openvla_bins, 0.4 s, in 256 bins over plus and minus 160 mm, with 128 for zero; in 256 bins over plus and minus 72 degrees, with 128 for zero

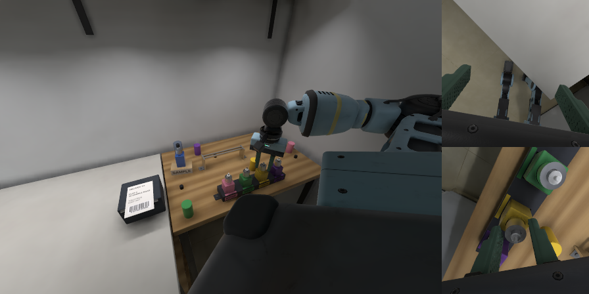R 159 70 554, 0 82 57, -91 -23 33, 34. L -330 175 77, 0 82 57, 54 -48 69, 110. Head -57 34. Camera 460, 0 -82 -57

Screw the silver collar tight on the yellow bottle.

128 128 128 128 59 81 78 128 128 128 128 128 128 255 128 128
